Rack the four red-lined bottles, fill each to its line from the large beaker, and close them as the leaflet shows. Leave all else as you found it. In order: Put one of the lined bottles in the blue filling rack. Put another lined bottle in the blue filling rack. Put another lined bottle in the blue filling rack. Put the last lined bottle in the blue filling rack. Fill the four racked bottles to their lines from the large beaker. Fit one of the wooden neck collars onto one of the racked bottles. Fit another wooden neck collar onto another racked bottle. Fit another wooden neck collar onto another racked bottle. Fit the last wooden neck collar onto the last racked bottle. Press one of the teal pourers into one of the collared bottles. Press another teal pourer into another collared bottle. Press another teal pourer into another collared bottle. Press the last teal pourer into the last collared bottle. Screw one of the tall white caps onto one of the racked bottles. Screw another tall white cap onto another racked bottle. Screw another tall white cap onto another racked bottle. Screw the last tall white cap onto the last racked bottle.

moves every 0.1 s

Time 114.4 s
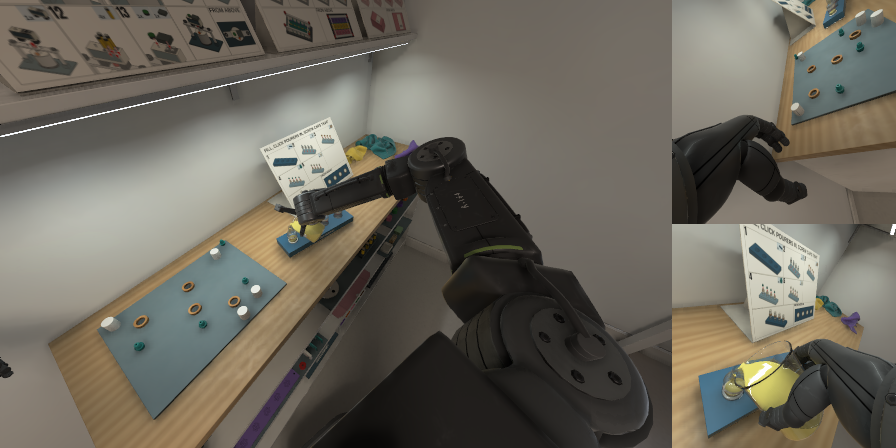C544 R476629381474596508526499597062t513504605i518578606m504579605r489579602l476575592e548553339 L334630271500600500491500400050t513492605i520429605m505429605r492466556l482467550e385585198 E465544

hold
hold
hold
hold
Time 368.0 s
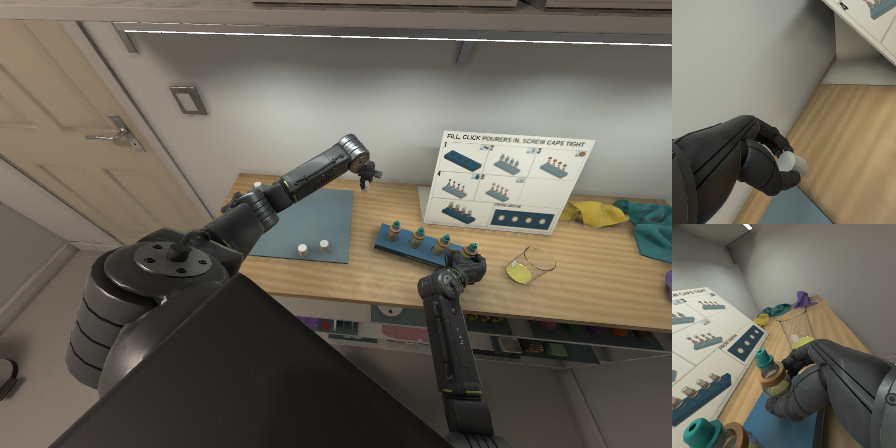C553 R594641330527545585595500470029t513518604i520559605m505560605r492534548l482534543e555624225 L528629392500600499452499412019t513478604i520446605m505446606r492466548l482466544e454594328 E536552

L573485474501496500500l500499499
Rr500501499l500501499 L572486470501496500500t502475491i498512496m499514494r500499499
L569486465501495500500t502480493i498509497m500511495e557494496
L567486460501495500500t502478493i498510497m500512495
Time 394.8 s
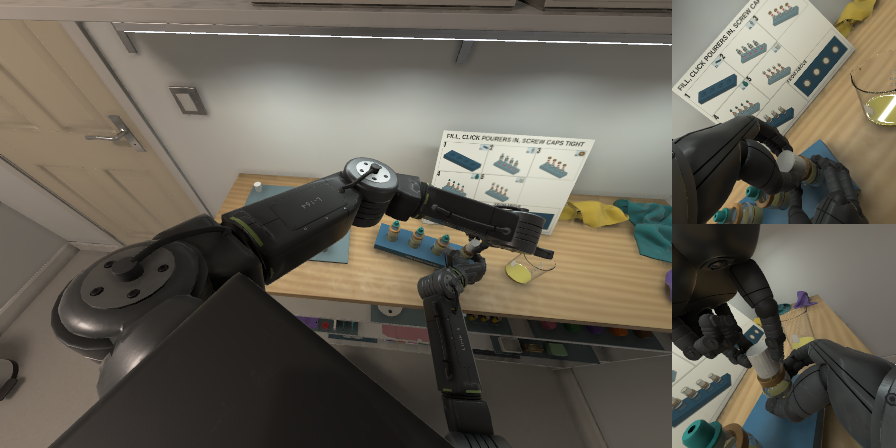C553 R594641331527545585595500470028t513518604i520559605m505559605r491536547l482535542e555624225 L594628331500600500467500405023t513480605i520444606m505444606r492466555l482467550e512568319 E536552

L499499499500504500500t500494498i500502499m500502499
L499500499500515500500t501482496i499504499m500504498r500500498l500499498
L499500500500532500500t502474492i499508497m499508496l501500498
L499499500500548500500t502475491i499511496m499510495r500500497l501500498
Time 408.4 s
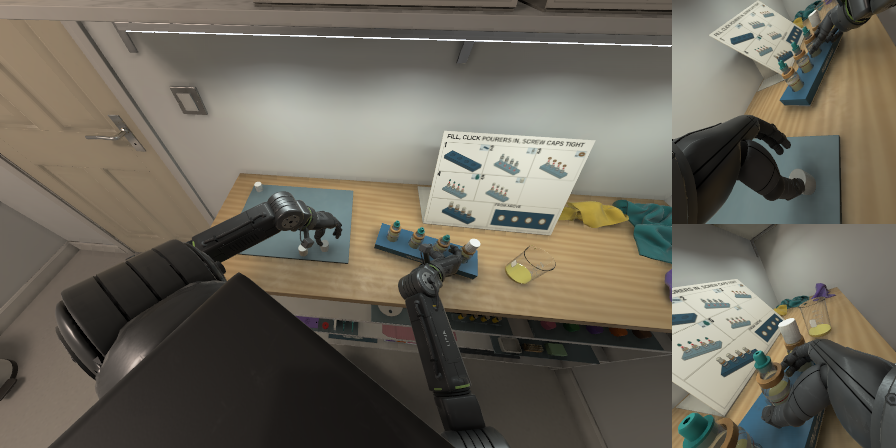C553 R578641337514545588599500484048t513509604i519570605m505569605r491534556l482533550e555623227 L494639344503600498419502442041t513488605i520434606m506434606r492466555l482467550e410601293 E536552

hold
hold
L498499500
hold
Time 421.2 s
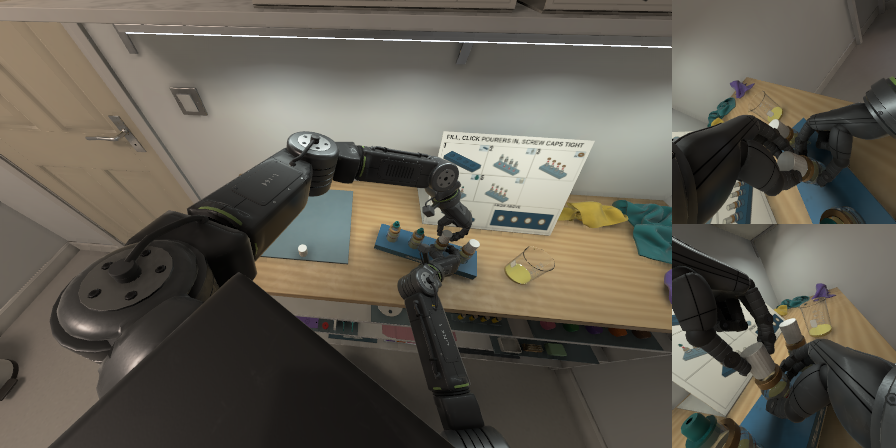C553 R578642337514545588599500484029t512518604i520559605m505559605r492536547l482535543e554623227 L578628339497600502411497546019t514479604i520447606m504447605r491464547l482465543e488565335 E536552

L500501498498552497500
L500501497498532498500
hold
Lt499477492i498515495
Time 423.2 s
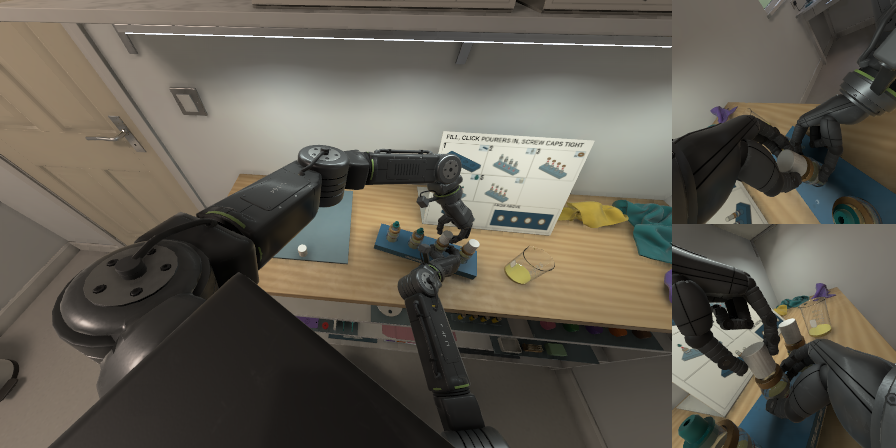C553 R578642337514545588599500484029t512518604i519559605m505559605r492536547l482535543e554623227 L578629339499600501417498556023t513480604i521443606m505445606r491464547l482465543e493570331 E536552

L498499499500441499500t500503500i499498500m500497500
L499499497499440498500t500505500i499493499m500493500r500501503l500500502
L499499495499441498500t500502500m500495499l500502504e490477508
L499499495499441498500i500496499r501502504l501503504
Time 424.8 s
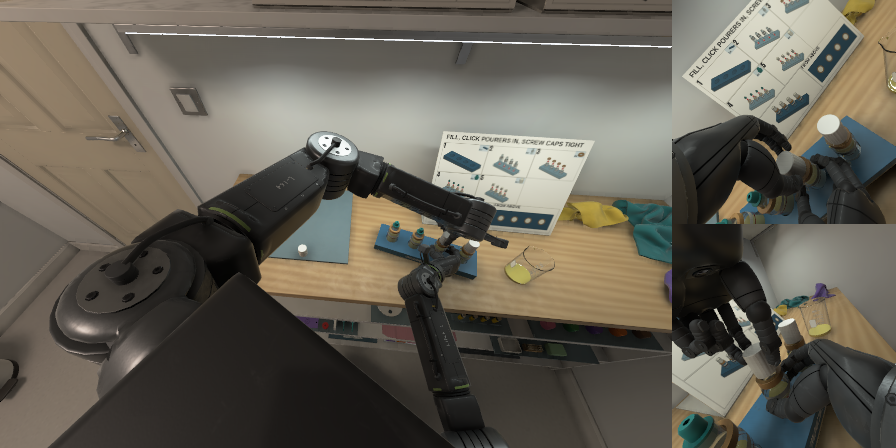C553 R578642336514545588599500484029t512518604i519559605m505559605r492536547l482535543e554623227 L578628338500600500460500408033t513483604i520438605m506438605r492466556l482467550e496564331 E536552

Lt500497500i500503500m500503500
L500499499500501500500t500495500i500505500m500505500
L499499499500502500500t500495500i500505500m500505500
L499499499500503500500t500496500i500506500m500505500
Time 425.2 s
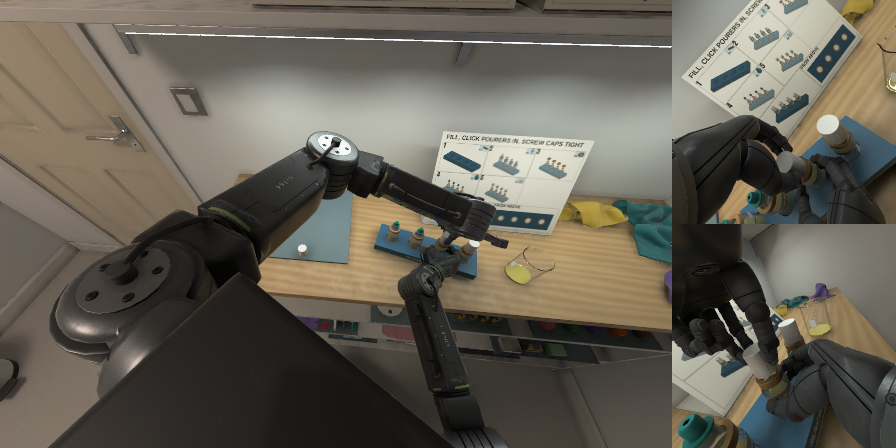C553 R578642336514545588599500484029t512518604i519559605m505559605r492536547l482535543e554623227 L578628338500600500459500409024t513480605i520443606m505443605r492466556l482467550e496564331 E536552

L499499499500503500500t500501500i500506500m500505500
L500500499500503500500i500506500m500506500
L500500499500507500500t500493499i500502499m500502499
L500500499500524500500t501482495i499505497m499505497r500500498l501500498e486493508
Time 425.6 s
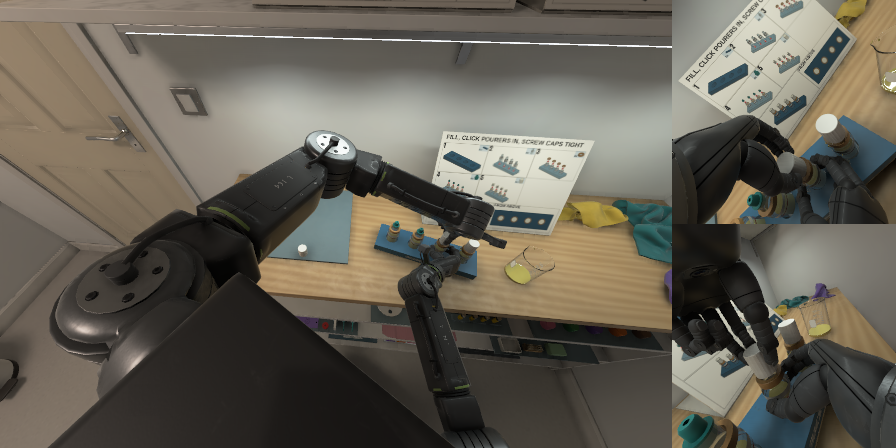C553 R578642336514545588599500484029t512518604i519559605m505559605r492536547l482535543e554623227 L578628338500600500456500410022t513481605i520447606m506446606r492466556l482467550e496564332 E536552

L499500499500544500500t502474491i499509496m499508495
L499500500500561500500t502475491i498511496m499510495r500500497
L498499499500569500500t501477492m500511496l501500498e473488513
L499499500500568499500i498512496r500500498e481485509
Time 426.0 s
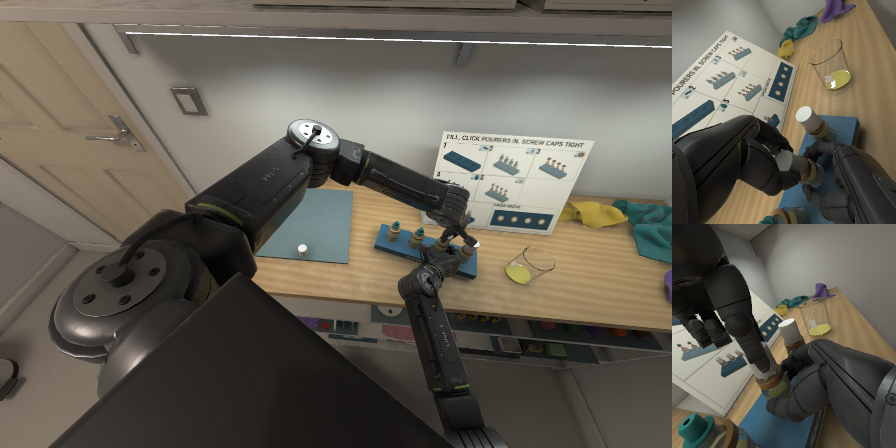C553 R578642336514545588599500484029t512518604i519559605m505559605r492536547l482535543e554623227 L578629338498600499417498444019t514477604i520446605m504446605r492466553l482467548e488561336 E536552

L499499500500563498500r500500498l500500498
L501499501500560497500r500500498l500500498
L501498502500559498500
L501498502499561498500r500500498l500499498
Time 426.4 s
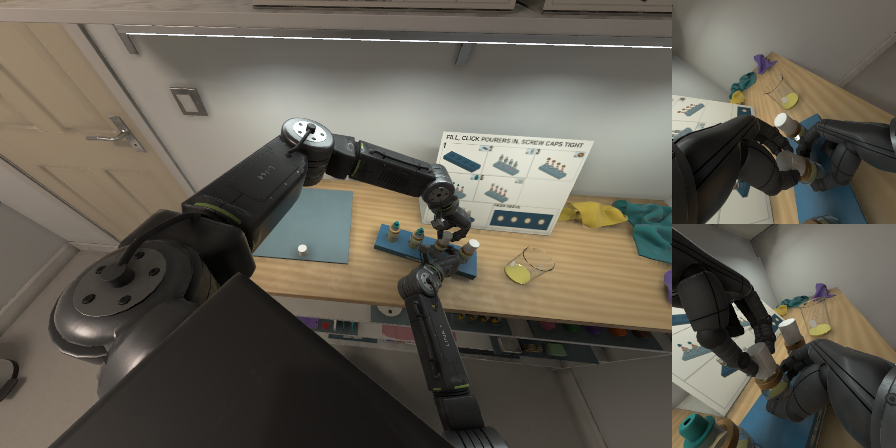C553 R578642337514545588599500484029t512518604i519559605m505559605r492536547l482535543e554623227 L578629338497600501401497514019t513477604i520446605m505446605r492467551l482467545e486561337 E536552

L501499501499565498500
L500499499498566498500e546523474
L500499497497551497500r500499498l500499499
L500499496498532498500
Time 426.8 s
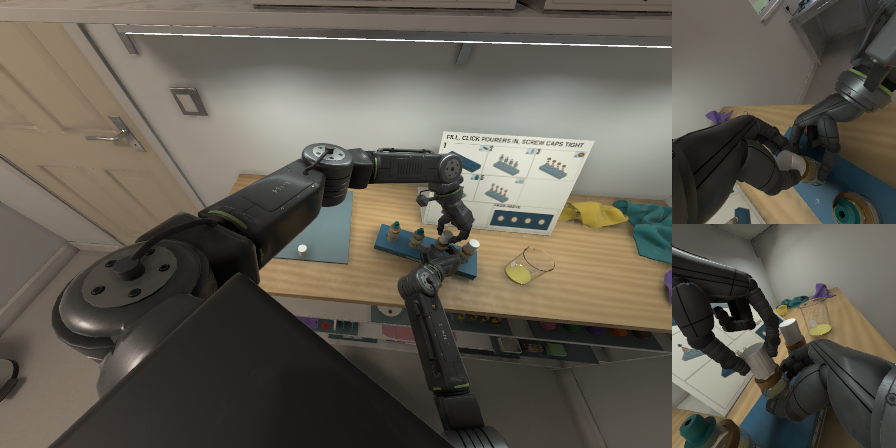C553 R578642337514545588599500484029t512518605i520559605m505559605r492536547l482535543e554623227 L578629339499600501428499569019t514477604i520446605m505446605r492466548l482466544e495568331 E536552

hold
hold
hold
Lt500477492m500511495r500499499
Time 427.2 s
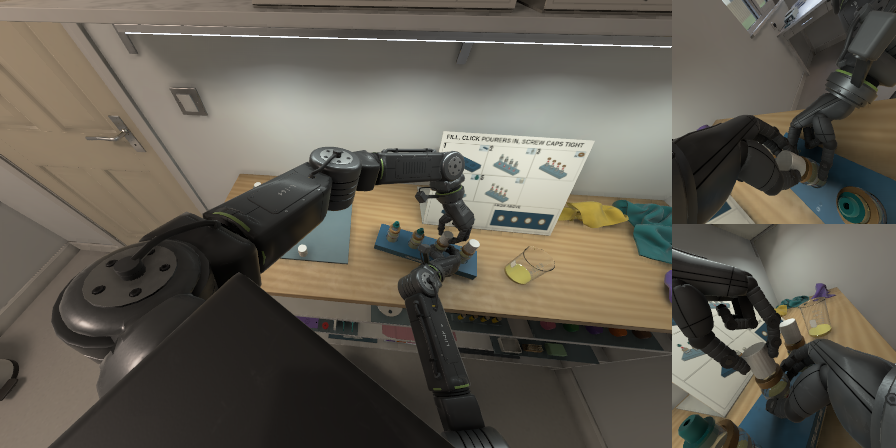C553 R578642336514545588599500484029t512518604i519559605m505559605r492536547l482535543e554623227 L578629338500600500434500575019t514477604i520446605m505446605r492466548l482465543e499569329 E536552

hold
L499499499500499500500t500483495i499509498m500508497r500499500
L499499499500495500500t500494499i499503499m500503499r500500501
L499499499500488500500t500501500i500499500m499500500r500501500
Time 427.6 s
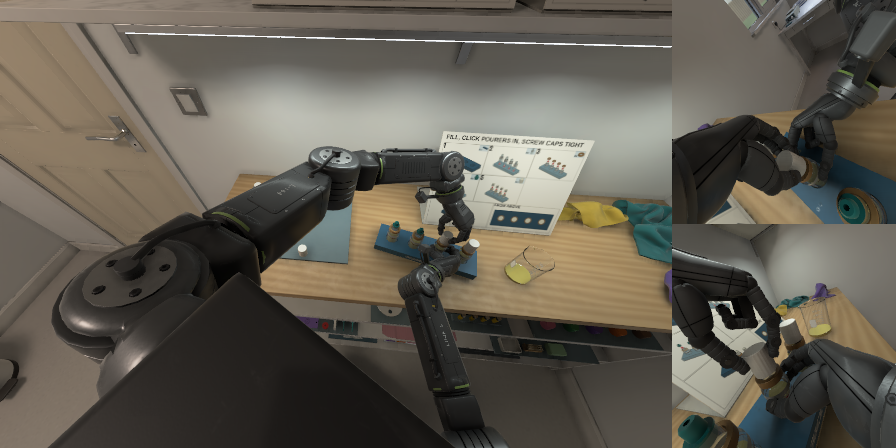C553 R578642336514545588599500484029t512518604i519559605m505559605r492536547l482535543e554623227 L578629338500600500432500573021t514478604i520445605m505445605r492465548l482465543e498569329 E536552

L499499499500471500500t500501500i500499500m500499500r500501500e474493516
L499499499500455500500t500501500i500498500m500498500
L499499499500444500500t500502500i500498500m500498500
L499499498500441499500t500505500i499496500m500495500r500500501l500500501e478463516
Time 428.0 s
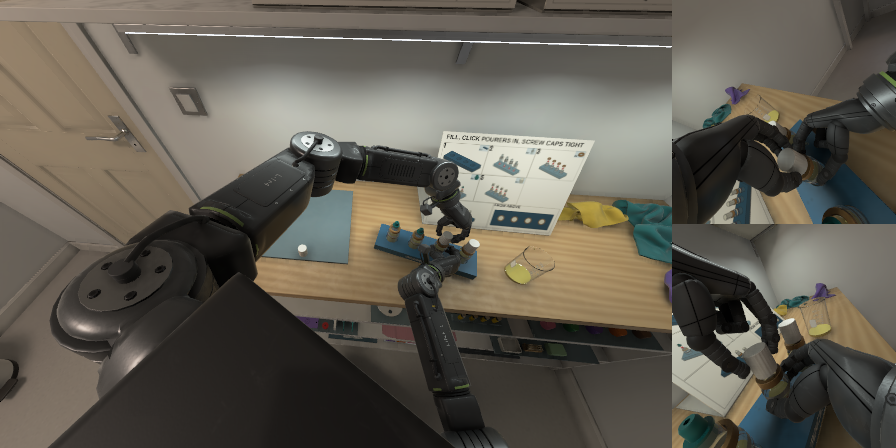C553 R578642336514545588599500484029t512518604i519559605m505559605r492536547l482535543e554623226 L578629339498600501407497536026t513480604i521442605m505443606r492466548l482465543e490565334 E536552

L499499497499443498500t500503500i499495500l500501503
Re500501501 L499499496499446498500r500500504e501461503
L499499496498448498500t499500500i500499500l501501505
L499499496499444499500
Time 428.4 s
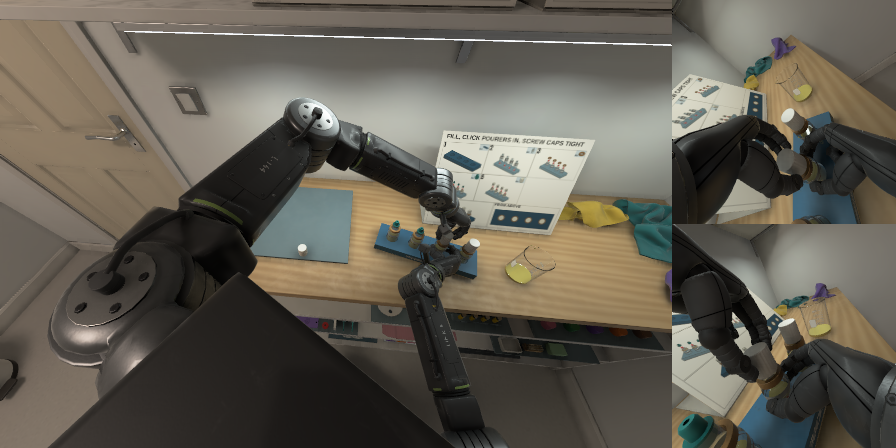C553 R578641336514545588599500484029t512518604i519559605m505559605r492536547l482535543e554623227 L578628338498600500401498487032t513483604i520438605m505439606r492466551l482467547e487553337 E536552

L501498498500439499500r500500502
L502497499501434499500
L502497500502433498500r500500502l500500501e531511485
L501498499502443499500
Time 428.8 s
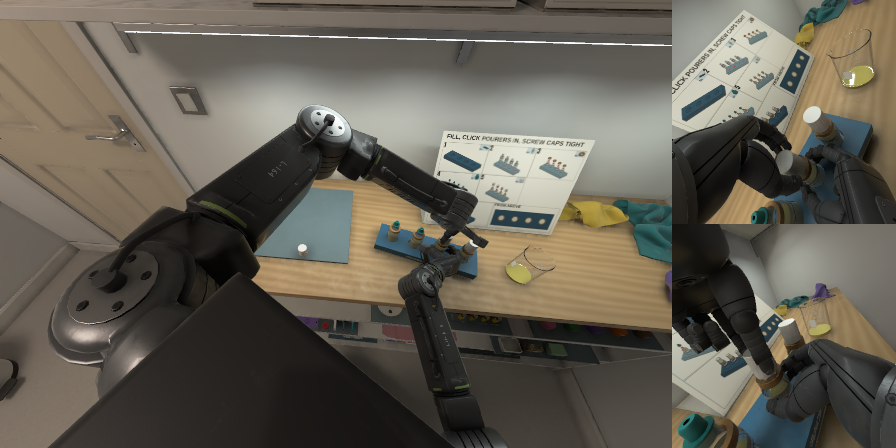C553 R578641336514545588599500484029t512518604i519559605m505559605r492536547l482535543e554624227 L578629338499600498435498424032t513483604i520438605m505439606r492466553l482467550e493555334 E536552

Rt503529490 L500498499502458499500r500500502
L500499499502475500500
L499499499501487500500
hold
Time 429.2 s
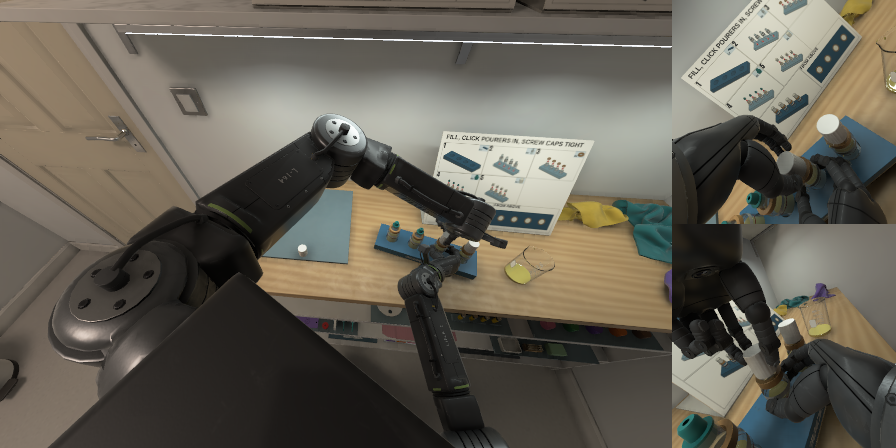C553 R578642336514545588599500484029t512518604i519559605m505559605r492536547l482535543e554623227 L578629338500600500459500409032t513483604i520438605m505439606r492466555l482467550e498557331 E536552

hold
hold
hold
L500500499t500495500i500505500m500506500
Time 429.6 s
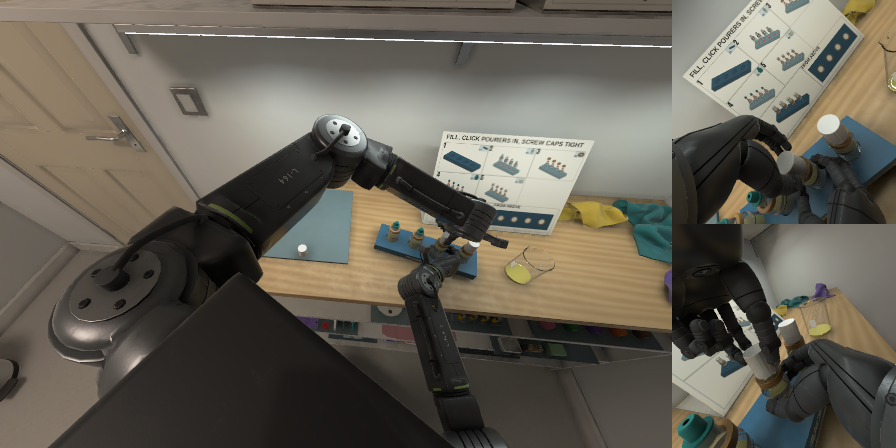C553 R578642336514545588599500484029t512518604i519559605m505559605r492536547l482535543e554623227 L578629338500600500460500408031t513483604i520439605m505439606r492466555l482467550e499557331 E536552

L500500499500502500500
L500500499500503500500t500495500i500506500m500506500
L499499499500503500500t500501500i500506500m500506500
L499499499500503500500t500501500i500506500m500501500
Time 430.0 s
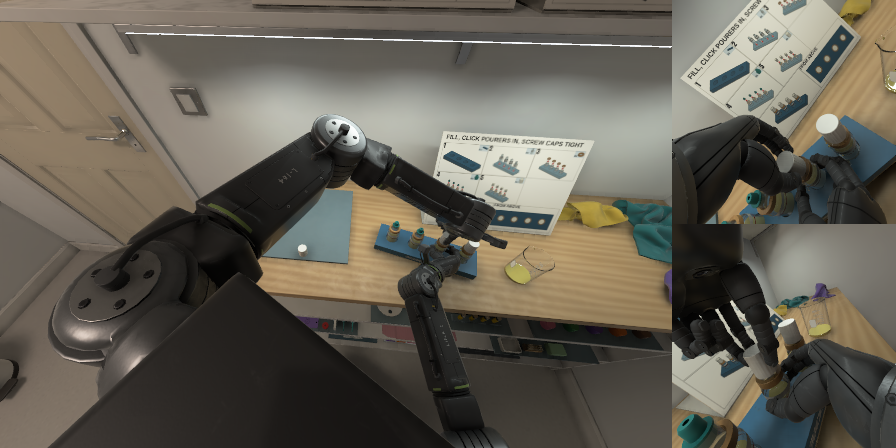C553 R578642336514545588599500484029t512518604i519559605m505559605r492536547l482535543e554623227 L578629338500600500458500409023t513481605i520445606m505446606r492466555l482467550e499557331 E536552

L499499499500507500500t500498500i500501500m500502499
L500500499500524500500t501487497i499503498m500505497l500500499
L500500499500544500500t501480494i499507497m500508496r500500497l500500498e475493513
L499500500500561500500m500508497
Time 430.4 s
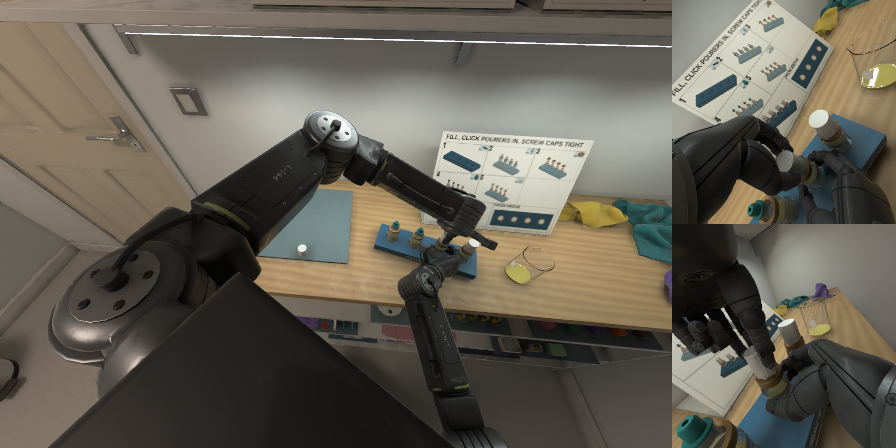C553 R578642336514545588599500484029t513518605i519559605m505559605r492536547l482535543e554623227 L578629338499600500442499419020t513479604i520446605m505446605r492466554l482467549e495556333 E536552

L498500499500569500500t501481494i499510497m499510496l501500498e473487513
L498499499499566499500t501479493i498511497m499511496r499500498l501500498e485482508
L500499500500560498500t502477492i498512496m499512495r499500498
L501498501500555498500r500500498l500500498
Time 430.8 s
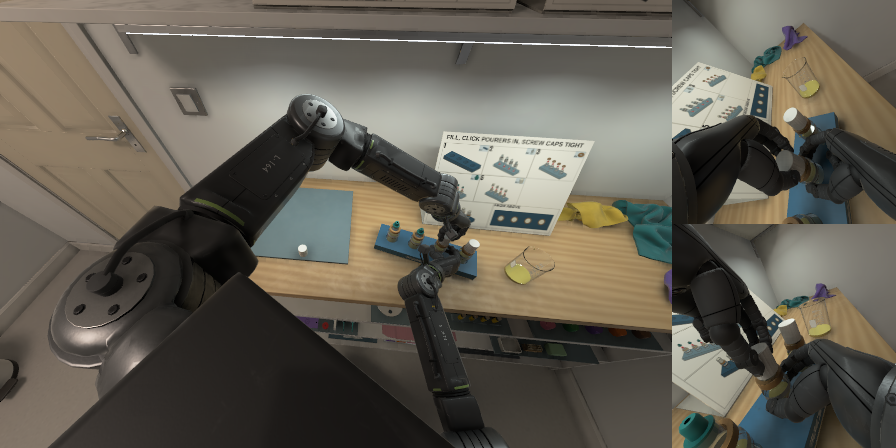C553 R578642336514545588599500484029t512518604i519559605m505559605r492536547l482535543e554624227 L578629338497600500402497482019t513477604i520446605m504446605r491466551l483467546e489551336 E536552

L502498501500555497500r500500498l500500498e490543500
L501498501499558498500t501478492r500500498
L499499500498563498500
L499499500498568498500r500499498l500499498
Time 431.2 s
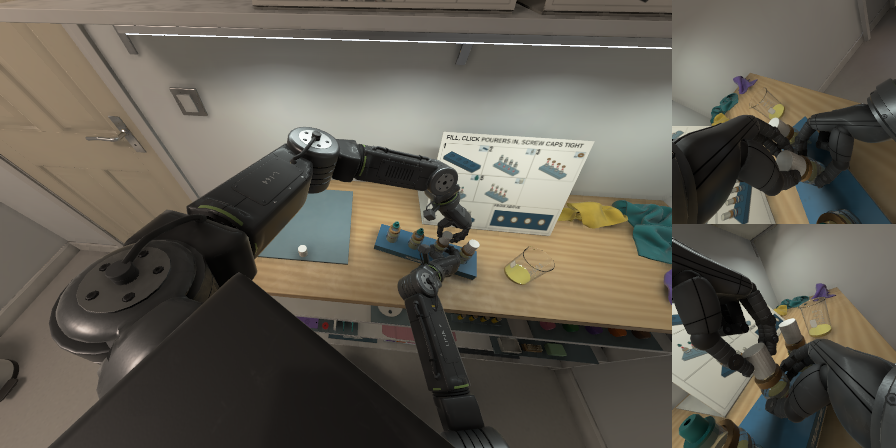C553 R578642336514545588599500484029t513518605i519559605m505559605r492536547l482535543e554623226 L578629338497600502409497541019t514478604i521446605m504447605r492466549l482467545e488564335 E536552

L499499497497557498500
L500499496498537498500e533509480
L499499496498518498500e519501490
Le509499496
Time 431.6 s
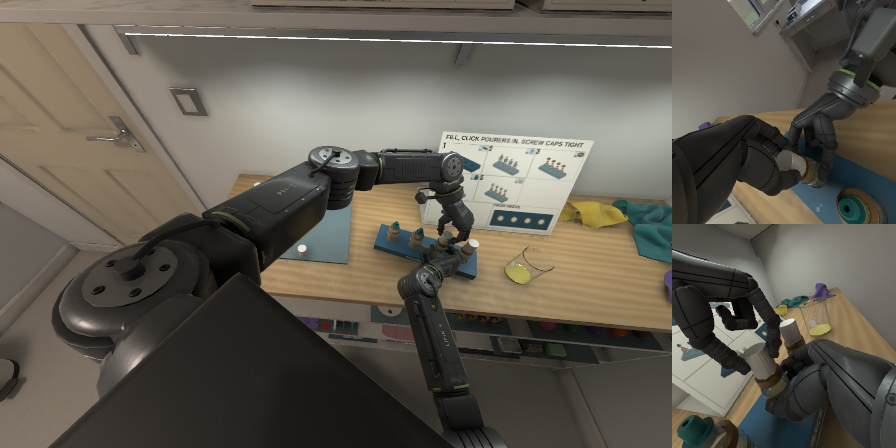C553 R578642337514545588599500484029t513518605i519559605m505559605r492536547l482535543e554623227 L578629338500600500432500573019t514477604i521446605m504446605r492465547l482466543e498569329 E536552

Lt500478492r500499499l500499500
hold
hold
hold
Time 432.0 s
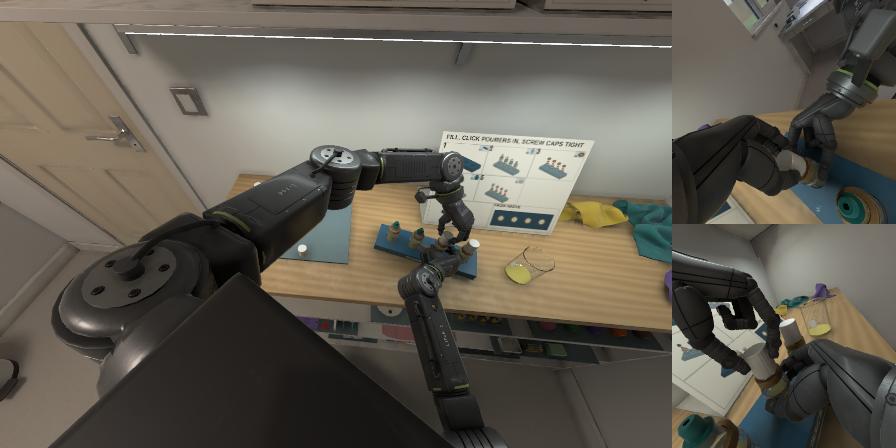C553 R578642336514545588599500484029t513518605i519559605m505559605r492536547l482535543e554623227 L578629338500600500433500574019t513477604i521446605m504446605r492464547l482465543e498568329 E536552

hold
Rt501529490i499484495
L498498499
hold
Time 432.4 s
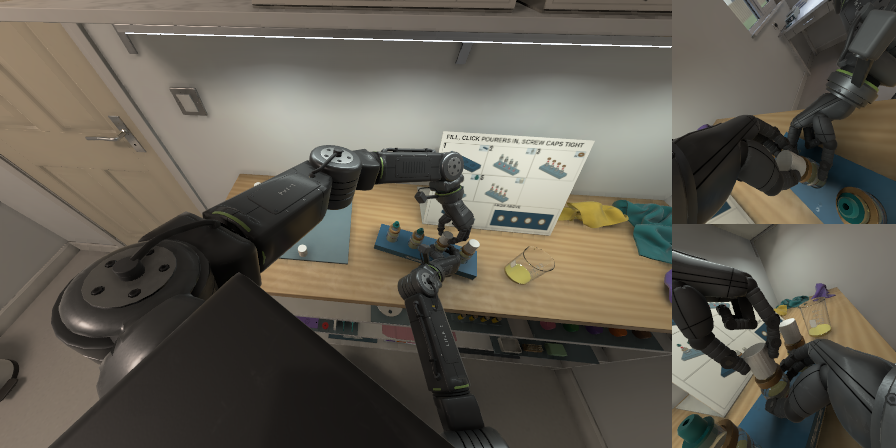C553 R578642336514545588599500484029t513517605i520559605m505559605r492536547l482535543e554623227 L578629338500600500433500574019t513477604i521446605m504446605r492464547l482465543e498568329 E536552

hold
hold
L500498498500495500500t499480493i498511496m500510496
L500498498500488500500t499491498i499505499m500505499
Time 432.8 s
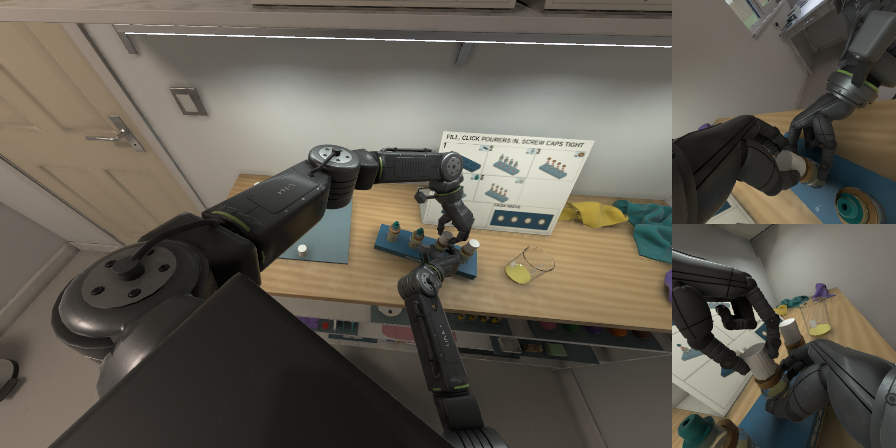C553 R578642336514545588599500484029t513517605i521559605m505559605r492536547l482535543e554623226 L578629338500600500431500573019t513478604i521446605m504446605r492464547l482465543e498568329 E536552

L499498499501471501500t501500500i500499500m500500499
L499498499501455501500t501501500m500499500
L498499499501445500500t501501500i500498500m500499500e466473520
L499499498500442499500t500502500i500498500m500498500
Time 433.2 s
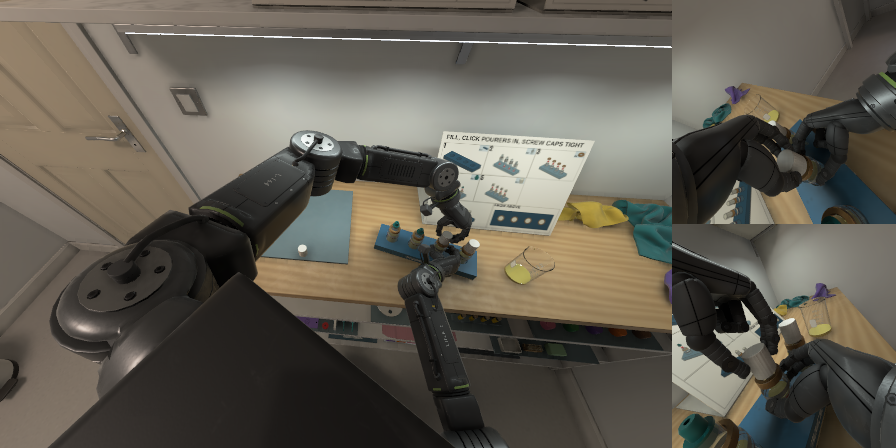C553 R578642336514545588599500484029t512518605i521559605m505559605r492536547l482535543e554623226 L578629339498600502407497536024t513480604i521443605m504444606r492464547l482465543e489565334 E536552

L499499497499443498500t500504500i500497500m500496500
L499499495498446498500i499495500m500495500r500500503l501502502e497471504
L499499495499446498500i499496500m501496500r500501503l500501502e499489501
L499499497499443498500t499501500i499498500r500502506l500501505e505504498
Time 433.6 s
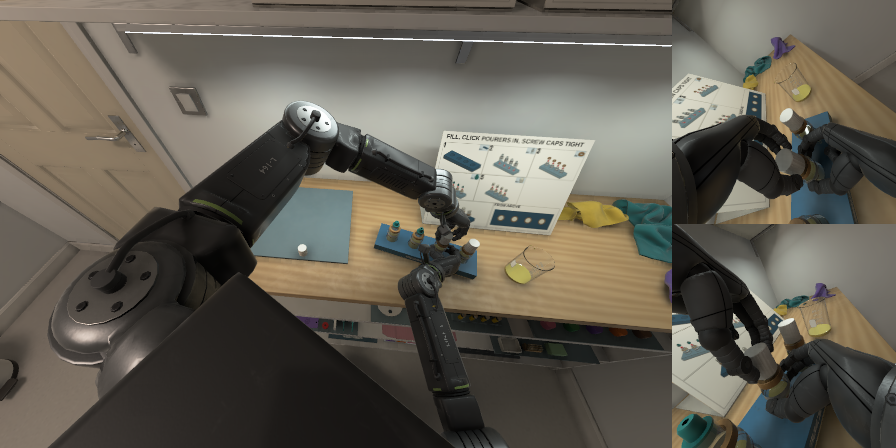C553 R578642336514545588599500484029t512517604i521559605m505559605r492536547l482535543e554623227 L577629338498600500401498487031t513483604i520439606m504440606r492465549l482466544e487554337 E536552

L501498500501437498500r500500504l500501504
L502497500502433498500r500500502l500500502
L502498499502433499500r500500502l500500501e534510484
L501498500502445499500r500501502l500500501
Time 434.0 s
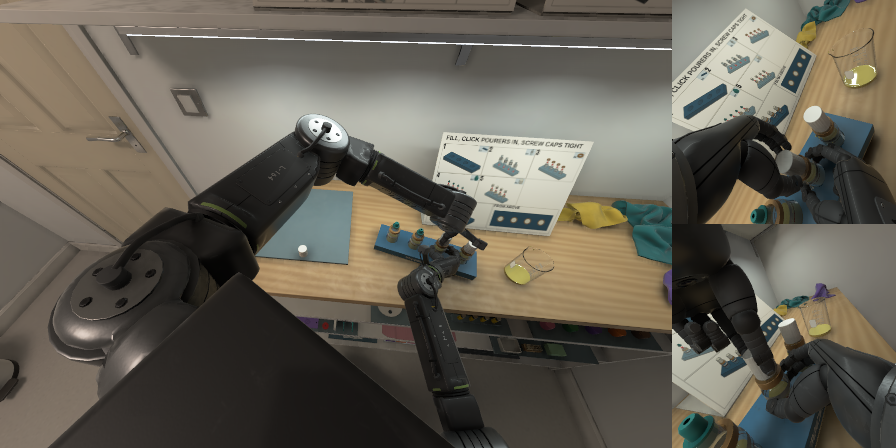C553 R578642336514545588599500484029t512517604i521559605m505559605r492536547l482535543e554623227 L578629338499600499436499423032t512484604i520438605m505439606r492466553l482467548e492558334 E536552

L500498500502460499500r500500502l501501502
L499498499501476500500
L499499499r500500501
hold
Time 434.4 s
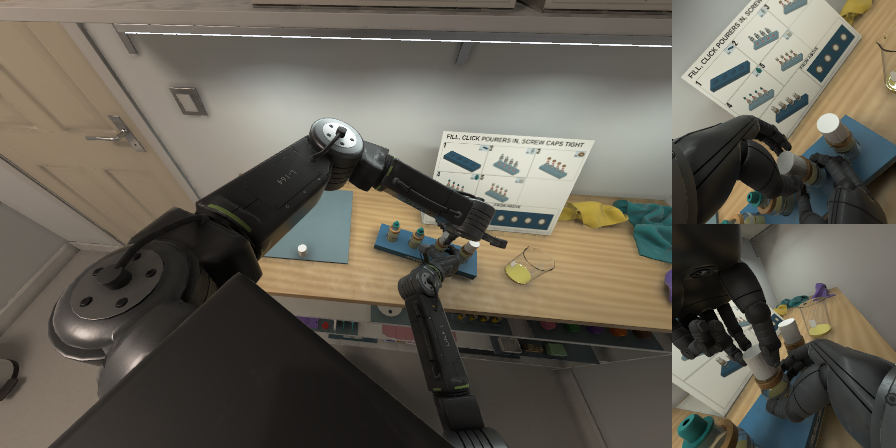C553 R578642336514545588599500484029t512517604i521559605m505559605r492536547l482535543e554623227 L578628338500600500460500409032t512484604i520438605m505439606r492466555l482468550e498558331 E536552

hold
hold
hold
hold
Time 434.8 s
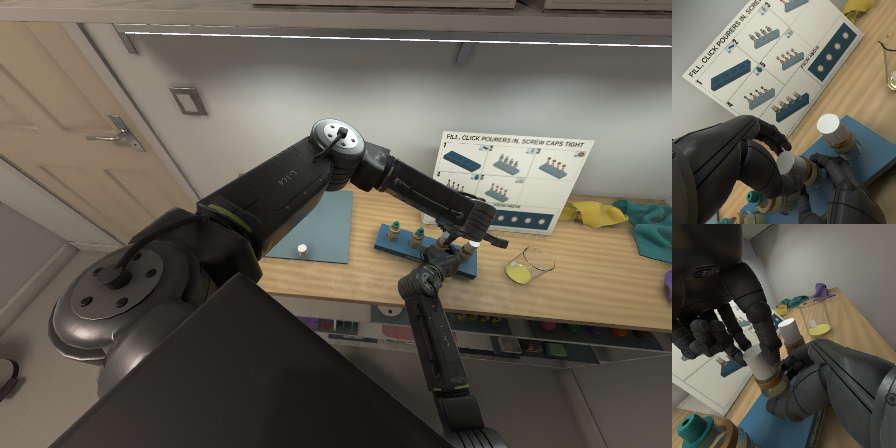C553 R578642336514545588599500484029t512517604i521559605m505559605r492536547l482535543e554623227 L578629338500600500460500408032t512484604i520438605m505439606r492466555l482468550e498558331 E536552

hold
L500500500
hold
hold
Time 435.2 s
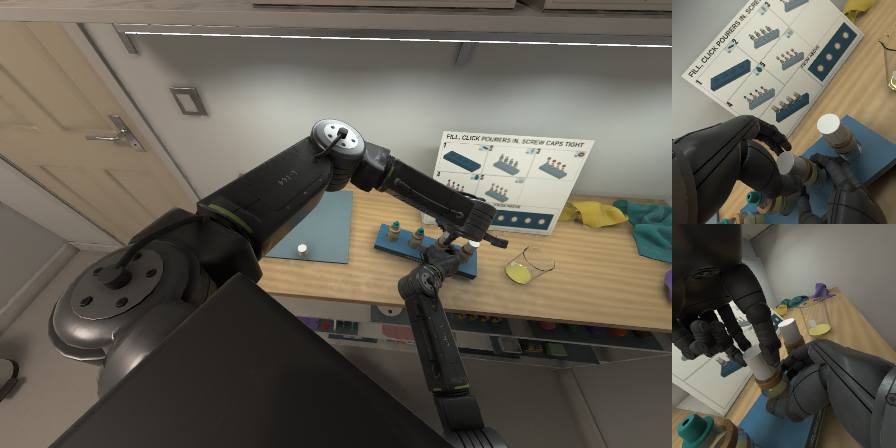C553 R578642336514545588599500484029t512517604i521559605m505559605r492536547l482535543e554623227 L578629338500600500460500408032t512484604i520438605m505439606r492466555l482468550e498559331 E536552

hold
L499499499500501500500t500497500i500503500m500503500
L499499499500502500500t500495500i500506500m500506500
L499499499500503500500
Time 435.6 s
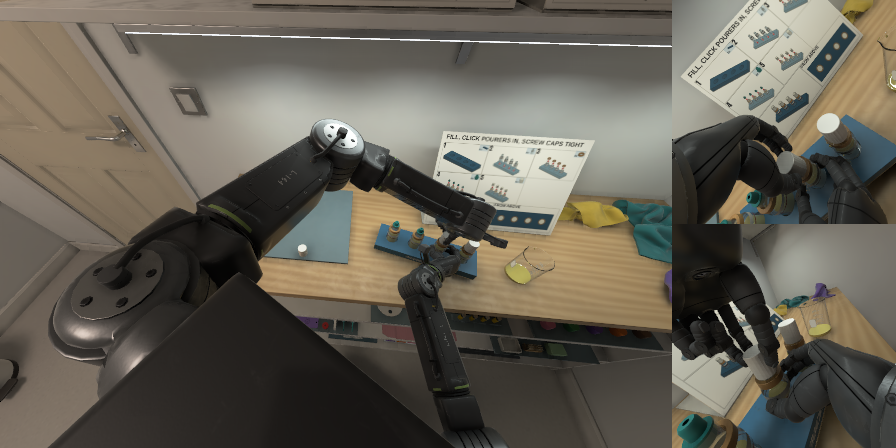C553 R578642336514545588599500484029t512517604i521559605m505559605r492536547l482535543e554623227 L578629338500600500459499409026t513481604i520442606m505443606r492466555l482468550e498559331 E536552

L500499499500503500500t500496500i500506500m500506500
L500499499500503500500t500501500i500506500m500506500
Rt503529490i497484495m500486495 L500500499500507500500i500506500m500501500e499496501
L499500499500524500500t500493499i500502499m500503499
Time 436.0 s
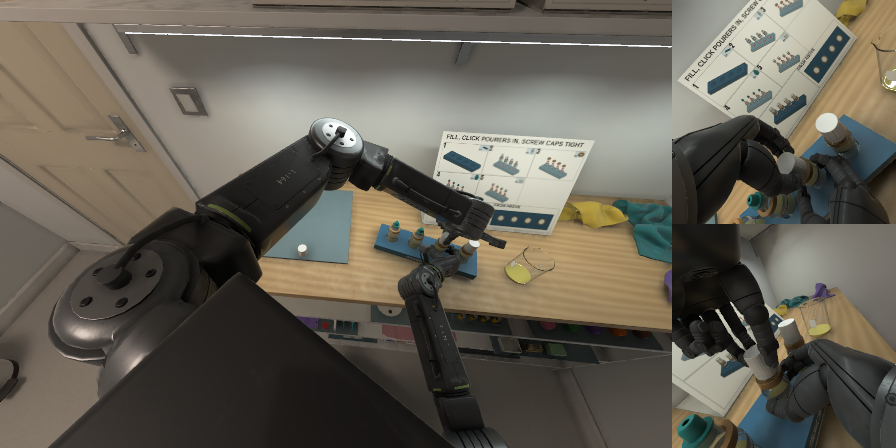C553 R578642336514545588599500484029t512517604i520559605m505559605r492536547l482535543e554624227 L578629338500600500455499411023t513482605i520447606m505446606r492466555l482468550e497558332 E536552

L499500499500544500500t501482496i499505498m500506497r500500498l500499499
L498500499500561500500t502474492i498509496m500510495l500500498e468491516
L498500499499568499500t502475492i498511496m499511495r500500497e474487513
L498500499499566499500t502475492i498513496m499512495l501500498
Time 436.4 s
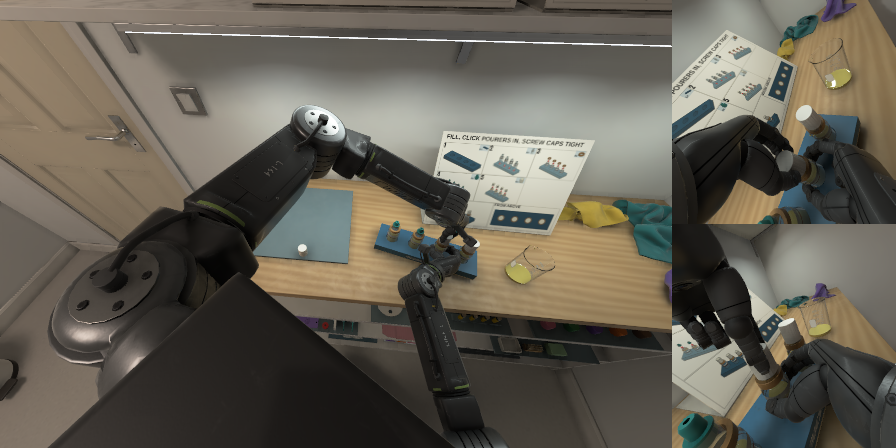C553 R578641336514545588599500484029t512517604i519559605m505559605r492536547l482535543e554623227 L578629338498600499412498452019t513478604i520446605m505446605r492466553l482467548e490555335 E536552

L499499500500560498500r500500498l501500498e492490504
L501499501500555497500r499500498
L502499501500555497500i498514495r499500498l500500498e494535499
L501499501500556498500
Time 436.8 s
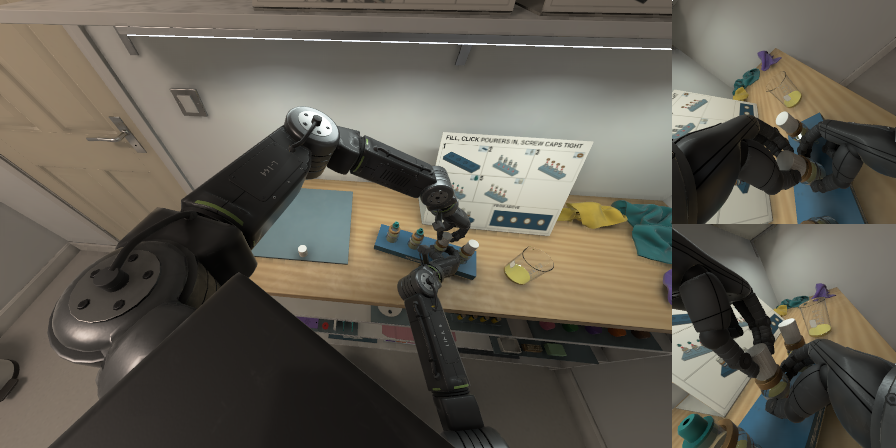C553 R578642337514545588599500484029t512517605i519559605m505559605r492536547l482535543e554623227 L578630338498600501400498502019t514478605i520446606m505446605r492466551l483467546e487556337 E536552

L500499500499561498500t500477491r500500498l500500498
L499499500498567498500
L499499497497558498500
L499499496497540498500r500499499l500499499
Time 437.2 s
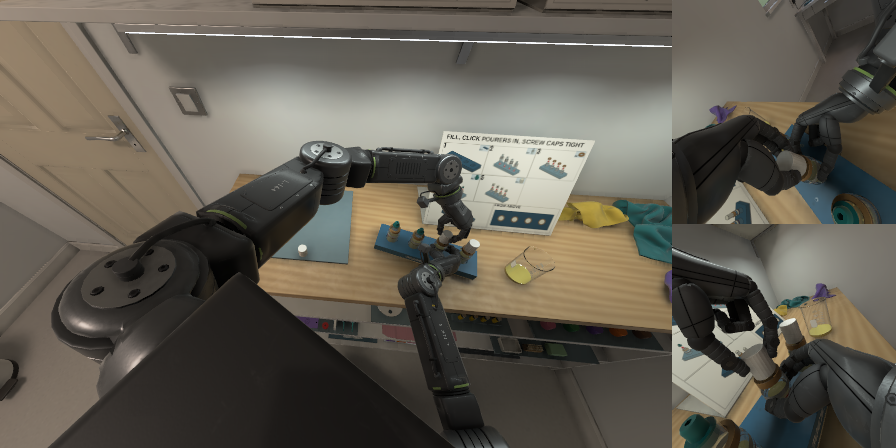C553 R578642337514545588599500484029t513517605i519559605m505559605r492536547l482535543e554623227 L578629339498600502421498562019t514478604i520446606m505447605r492467549l482467544e494568331 E536552

hold
hold
hold
Lr500499499l500499499
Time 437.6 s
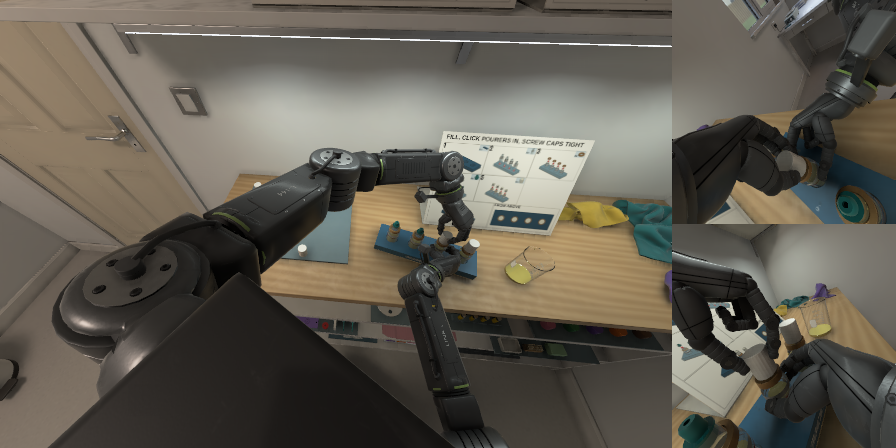C553 R578642336514545588599500484029t513517605i519559605m505559605r492536547l482535543e554623227 L578629338500600500434500575019t513478604i520446606m505446606r492466548l482466544e499569329 E536552

hold
Lt500478493i498513496
L499499498500497500500t500489497i499506498m500506498
L499499499500492500500t501500500i500499500m500500501r500501501l500501501
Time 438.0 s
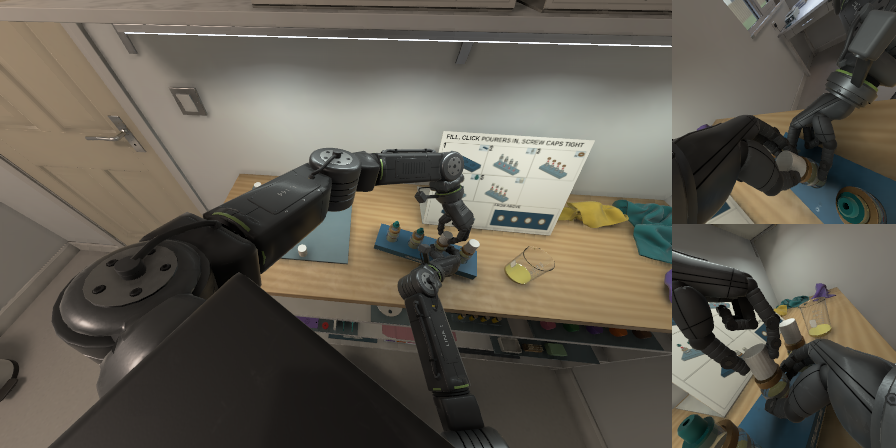C553 R578642336514545588599500484029t513517605i519559605m505559605r492536547l482535543e554623227 L578629338500600500433500574020t513478604i520446606m505446606r492465547l482465543e498569329 E536552

L499499499501478500500t500501500m500499500
L499499499501461500500t500501500i500499500m500499499e467489520
L499499499501448500500t500502500i500498500m500498499
L499499498500442499500t500503500i500497500m500497500
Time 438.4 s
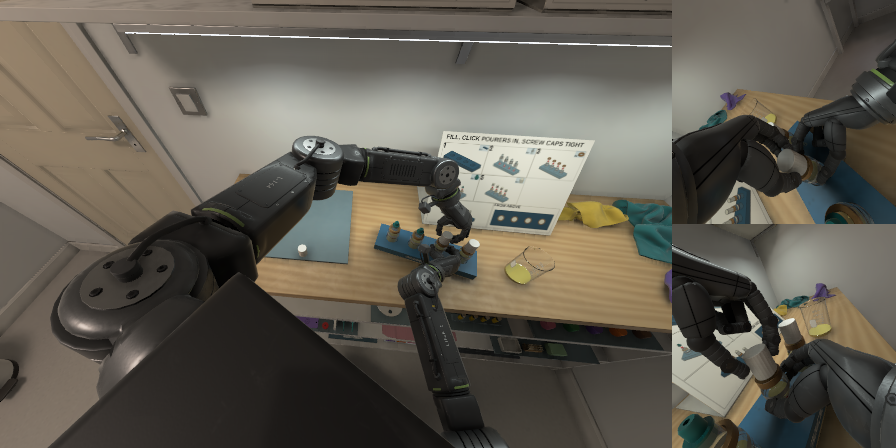C553 R578642336514545588599500484029t513517605i519559605m505559605r492536547l482535543e554623227 L578629339498600502410498543025t513480604i521442606m505443606r492466548l482466544e490567333 E536552

L498499497499442499500t500504500i499494499m500494500r500500503l500500501
L499499496499444498500t500502500
L499499496499446498500i500498500l501501504
L499499496499444498500r500500502l501500503
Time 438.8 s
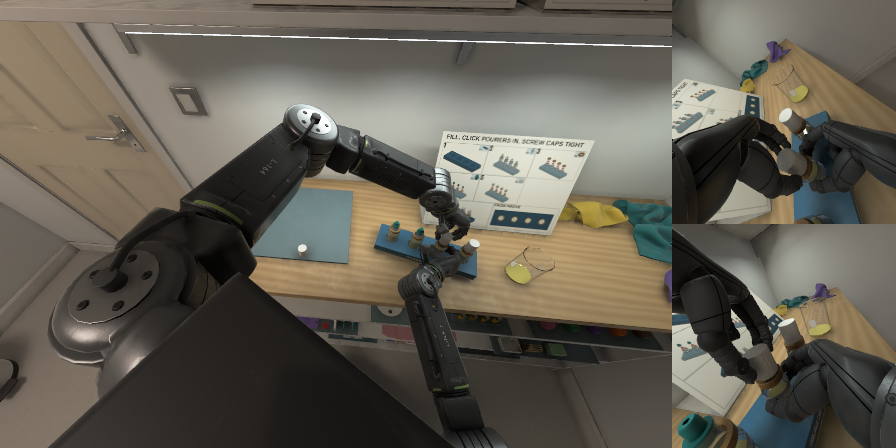C553 R578642336514545588599500484029t513517605i519559605m505559605r492536547l482535543e554623226 L578629339498600501400498492033t513483604i520437605m505438606r492466551l482467545e487555337 E536552

L500498497500440498500i500501500m501500500l500500502
L501498499501435498500r500500502l500500501
L502497500502432498500l500500501
L502497500502439499500r500500502l500500501e531513484
